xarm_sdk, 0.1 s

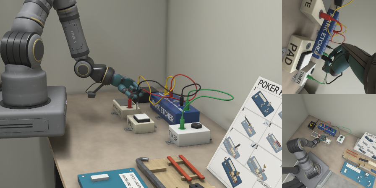R 425 155 110, 60 -65 -47, 74 68 0, 2, tips 16 28 89, 15 48 91, 6 38 53. Base. Camera 222 -1377 558, 13 95 -27, 99 -13 1
arm.set_servo_cartesian([424.7, 154.8, 109.8, -179.6, 62.1, 133.1])
arm.set_gripper_position(25)
arm.move_thumb(15.9, 27.7, 89.5)
arm.move_index(15.4, 47.7, 91.2)
arm.move_middle(5.5, 37.7, 52.6)
base.move(0.0, 0.0, 0.0)

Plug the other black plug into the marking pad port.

arm.set_servo_cartesian([427.6, 166.3, 106.1, -182.4, 64.1, 129.7])
arm.set_gripper_position(0)
arm.move_thumb(16.3, 35.2, 86.5)
arm.move_index(17.0, 39.2, 86.2)
arm.move_middle(5.6, 37.7, 52.6)
base.move(0.2, -0.2, 0.0)
